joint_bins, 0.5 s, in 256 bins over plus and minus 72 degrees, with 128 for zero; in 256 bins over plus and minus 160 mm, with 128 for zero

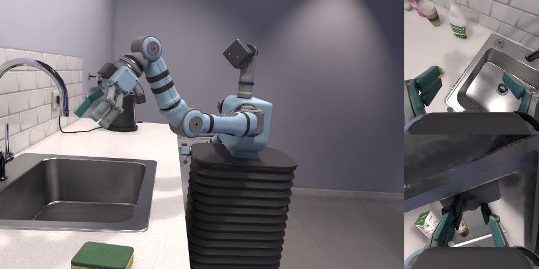R joints -29 53 59 30 48 50, 335 -578 769, 100 -6 -7, -8 -94 -34, 41. L joints 86 34 64 0 -109 0, 526 543 1148, 52 39 -76, 56 -82 -4, 120. Torso joints 251. Camera 343 1236 1278, -12 -97 -21, -99 11 9

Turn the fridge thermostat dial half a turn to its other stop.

128 128 128 128 128 128 73 128 128 128 128 128 128 255 128
